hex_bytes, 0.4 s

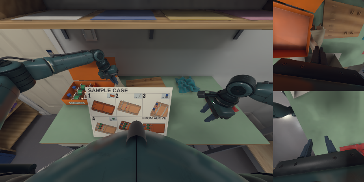R 350 425 217, -1 100 -1, 10 1 100, 41. L -140 426 460, 32 95 3, 95 -32 -3, 3. Base. Head 0 48. Camera 577, 0 74 67, 100 0 0

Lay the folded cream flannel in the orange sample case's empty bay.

8008008008008008009FD7DE66986283E7BA7EBFFF800800800800800
